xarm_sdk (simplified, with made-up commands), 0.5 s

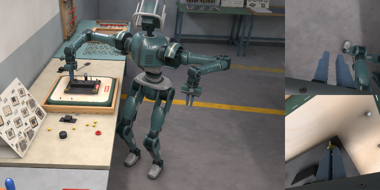R 354 -459 111, 0 0 -100, -97 -25 0, 3. L 295 453 187, -1 -1 -100, 11 -99 1, 14. Base. Camera 1635 917 1030, -75 -44 -50, -53 85 4
right.set_servo_cartesian([354.4, -459.5, 111.0, 179.9, -0.2, -75.3])
right.set_gripper_position(24)
left.set_servo_cartesian([295.2, 452.7, 186.7, 179.4, 0.6, 6.3])
left.set_gripper_position(109)
base.move(0.0, 0.0, 0.0)

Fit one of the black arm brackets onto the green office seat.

right.set_servo_cartesian([354.5, -459.3, 118.0, 179.9, -0.1, -75.7])
right.set_gripper_position(109)
left.set_servo_cartesian([295.4, 452.8, 186.6, 179.4, 0.6, 6.3])
